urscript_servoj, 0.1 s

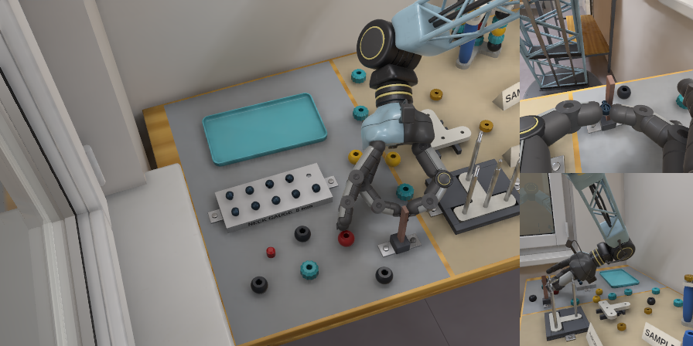R joints 17 63 42 96 -4 88 -50, 501 189 850, -88 17 -45, 19 98 -1, 7, tips 0 -17 159, 30 94 176, 0 14 160, -30 94 176. Torso joints 447. Base. Camera -47 462 1715, 62 -6 -78, -19 -98 -8
servoj([0.3025, 1.1044, 0.7366, 1.6749, -0.0766, 1.5336, -0.8729])
rq_move(243)
set_thumb([0.000, -0.017, 0.159])
set_index([0.030, 0.094, 0.176])
set_middle([0.000, 0.014, 0.160])
set_ring([-0.030, 0.094, 0.176])
set_torso([0.447])
set_base([0.000, 0.000, 0.0000])

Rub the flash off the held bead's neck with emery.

servoj([0.3034, 1.1040, 0.7355, 1.6729, -0.0788, 1.5344, -0.8750])
rq_move(255)
set_thumb([0.000, -0.007, 0.152])
set_index([0.030, 0.095, 0.176])
set_middle([0.000, -0.001, 0.152])
set_ring([-0.030, 0.095, 0.176])
set_base([0.000, 0.000, 0.0001])
